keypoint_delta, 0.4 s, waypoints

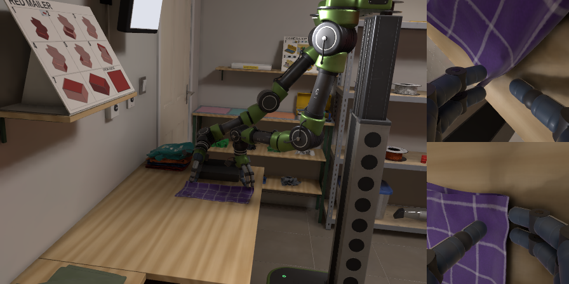R -68 652 1698, -22 88 -41, 7 44 90, 21, tips 0 -19 145, 12 19 147, -12 19 147. L 185 651 1656, 27 82 -51, -24 57 79, 22, tips 0 20 146, 12 -19 146, -12 -18 147. Base. Camera 678, 1 27 96, 100 -4 0

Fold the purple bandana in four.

R500496502500498496500502504t500496500i500503500m500503500 L498498502498504506502496494t500507500i500497500m500497500 B500500500
